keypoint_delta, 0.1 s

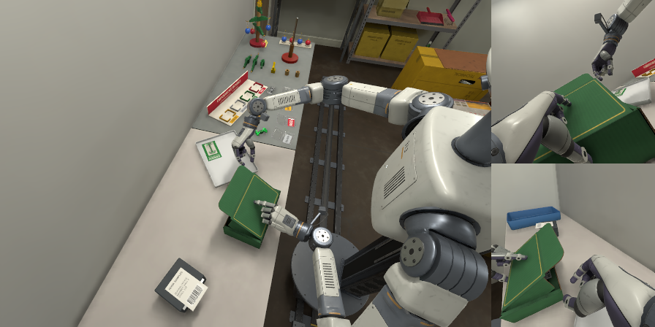R 21 760 560, 28 82 -50, -90 4 -44, 13, tips 15 27 124, 15 67 125, 6 43 74, -10 40 66, -21 39 60. L 91 815 366, -59 67 45, 63 73 -27, 69, tips 15 10 124, 15 -104 124, 7 -43 74, -10 -40 66, -21 -39 60. Base. Camera 909, 2 81 59, 100 -2 0

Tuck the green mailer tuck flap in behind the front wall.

R481455480474522528483518530t499500500i500500500m500500500r500500500l500500500 L500500500502504498497497501t500500500i500499500m500500499r500500500l500500500 B500500500
